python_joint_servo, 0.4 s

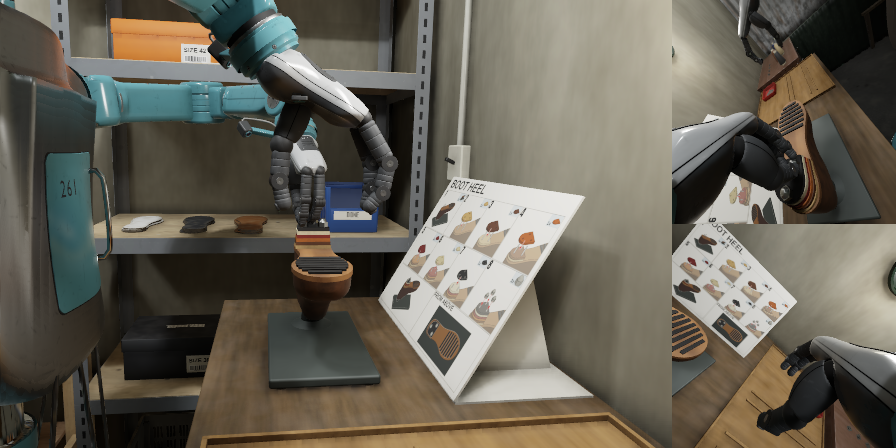R joints 107 63 -84 137 -111 91 -101, 415 -230 267, 0 0 -100, 100 -10 0, 69, tips 15 5 124, 21 89 126, 4 89 125. L joints 103 46 -96 108 104 -52 -17, 454 102 202, 1 1 -100, -26 97 0, 3, tips 19 -36 123, 24 -57 126, 6 -51 124. Torso joints 343. Base. Camera 307 -702 314, 24 96 -15, 97 -24 2
right.servo_j([1.874, 1.092, -1.461, 2.396, -1.930, 1.585, -1.762])
right.gripper.move(0.069)
right.move_thumb(0.015, 0.005, 0.124)
right.move_index(0.021, 0.089, 0.126)
right.move_middle(0.004, 0.089, 0.125)
left.servo_j([1.796, 0.803, -1.680, 1.891, 1.817, -0.903, -0.296])
left.gripper.move(0.003)
left.move_thumb(0.019, -0.036, 0.123)
left.move_index(0.024, -0.057, 0.126)
left.move_middle(0.006, -0.051, 0.124)
torso.move(0.343)
base.move(0.000, 0.000, 0.000)

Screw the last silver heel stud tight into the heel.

right.servo_j([1.875, 1.094, -1.460, 2.398, -1.929, 1.585, -1.762])
right.move_thumb(0.016, 0.004, 0.124)
right.move_middle(0.004, 0.088, 0.125)
left.servo_j([1.794, 0.805, -1.676, 1.897, 1.824, -0.903, -0.296])
left.gripper.move(0.005)
left.move_thumb(0.015, -0.034, 0.124)
left.move_index(0.024, -0.058, 0.126)
left.move_middle(0.006, -0.052, 0.124)
